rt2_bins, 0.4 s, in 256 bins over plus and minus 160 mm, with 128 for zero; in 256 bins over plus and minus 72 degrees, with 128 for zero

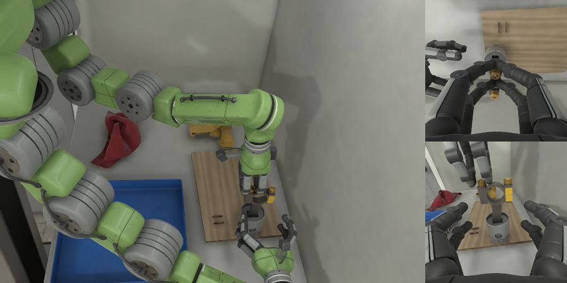R 580 -198 135, 5 99 -9, 99 -6 -8, 88, tips 18 -52 146, 18 52 146, -18 51 146, -18 -51 147. L 555 -120 186, 7 0 -100, 6 100 0, 0, tips 18 6 146, 18 -6 146, -18 -6 146, -18 7 146. Base. Camera 275 -760 1011, 18 69 -71, 98 -15 10

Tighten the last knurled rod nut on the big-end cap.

0 128 128 128 128 128 128 78 128 128 128 128 128 128 128 128 128 128 128 128 123 128 127 128 124 128 255 128 128 128 128 128 128 128 127 128 128 128 128 128 128 128
